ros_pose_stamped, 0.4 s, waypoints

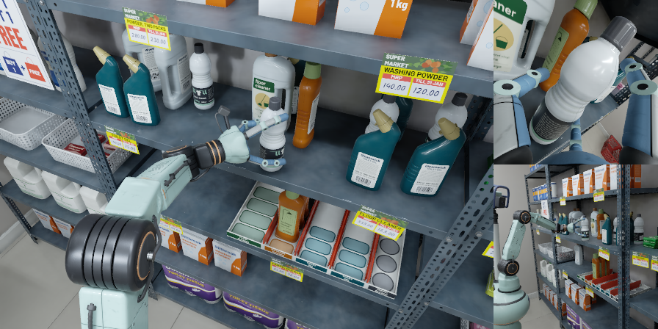R 643 -24 499, 78 -63 1, -63 -78 5, 126, tips 0 -53 146, 69 40 147, -69 40 147. Base. Camera -43 -255 1071, 66 30 -69, 41 -91 0
pose: {position: {x: 0.6428, y: -0.0239, z: 0.4986}, orientation: {x: 0.669, y: -0.219, z: 0.663, w: 0.253}}
gripper: {position: 0.1259}
thumb: {thumb_x: 0.0000, thumb_y: -0.0528, thumb_z: 0.1464}
index: {index_x: 0.0691, index_y: 0.0402, index_z: 0.1470}
middle: {middle_x: -0.0693, middle_y: 0.0402, middle_z: 0.1471}
base: {forward: 0.0000, left: 0.0000, turn_left: 0.000}

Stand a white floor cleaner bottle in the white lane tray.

pose: {position: {x: 0.5949, y: 0.0152, z: 0.4992}, orientation: {x: 0.684, y: -0.170, z: 0.647, w: 0.292}}
gripper: {position: 0.1276}
thumb: {thumb_x: 0.0000, thumb_y: -0.0502, thumb_z: 0.1464}
index: {index_x: 0.0706, index_y: 0.0414, index_z: 0.1465}
middle: {middle_x: -0.0708, middle_y: 0.0410, middle_z: 0.1469}
base: {forward: 0.0000, left: -0.0002, turn_left: 0.000}
